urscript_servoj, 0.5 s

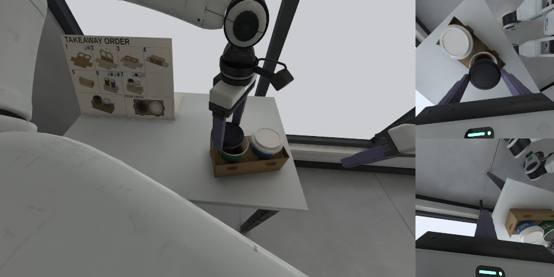R joints 90 51 -86 102 -86 78 -161, 500 -189 110, 14 24 -96, -54 83 13, 0. L joints 123 33 -116 111 114 -75 155, 405 129 143, 0 0 -100, -100 6 0, 95. Torso joints 289. Base. Head 30 52. Camera 135 38 471, 54 31 -79, 50 -87 0
servoj([1.5786, 0.8947, -1.4996, 1.7842, -1.5088, 1.3673, -2.8095]) # right
rq_move(255) # right
servoj([2.1472, 0.5697, -2.0304, 1.9316, 1.9918, -1.3049, 2.7026]) # left
rq_move(65) # left
set_torso([0.289])
set_base([0.000, 0.000, 0.0000])
set_head([0.5238, 0.9046])

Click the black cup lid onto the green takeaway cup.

servoj([2.0923, 0.5049, -2.0373, 1.9250, 1.9493, -1.2493, 2.7612]) # left
rq_move(84) # left
set_head([0.5216, 0.9042])
